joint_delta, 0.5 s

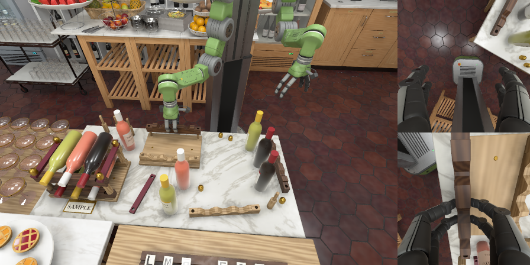R joints 59 -4 17 92 132 131 100, 266 -511 89, 0 0 -100, 89 -45 0, 17, tips 19 -17 145, 18 16 145, -18 17 145, -18 -17 145. L joints -23 -41 85 69 119 149 -128, 383 69 238, 0 0 -100, 0 -100 0, 126, tips 18 74 147, 18 -74 147, -18 -74 147, -18 74 147. Torso joints 840. Base. Camera 976 -662 809, -64 26 -73, 37 93 0

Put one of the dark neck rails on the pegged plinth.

R504509467485549432540485t500528484i500460474m500460474r500540474 B500500500
